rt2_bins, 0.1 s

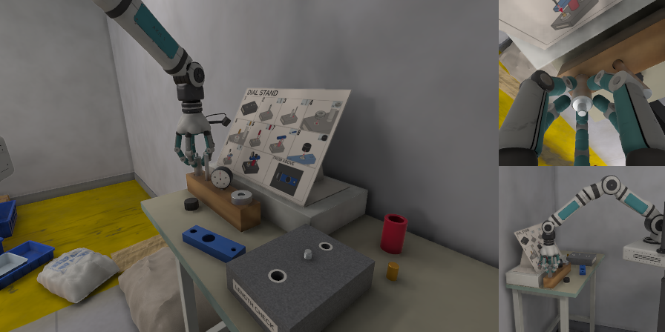R 524 418 107, 0 0 -100, -89 -45 0, 33, tips 0 -24 147, 24 -8 147, 14 19 147, -15 21 146, -23 -8 146. Camera 470 -358 342, 26 91 -32, 96 -29 -2

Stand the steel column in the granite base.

0 128 128 128 128 128 128 214 128 129 128 127 129 128 128 128 128 129 127 128 128 128 128
